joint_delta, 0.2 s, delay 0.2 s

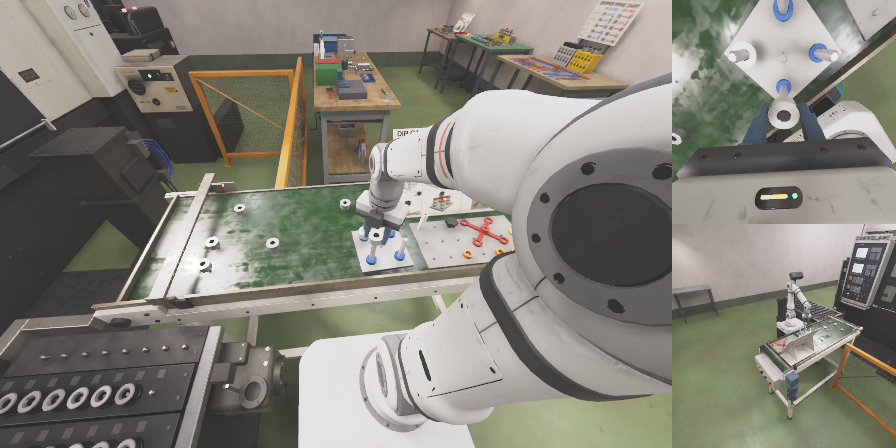R joints 0 -8 133 0 55 37, 363 0 133, -1 0 -100, -60 -80 1, 39. Torso joints 517. Base. Head -6 48. Camera 2 142 597, 66 -7 -74, -10 -100 0

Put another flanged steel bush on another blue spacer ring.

R500517522500462500490
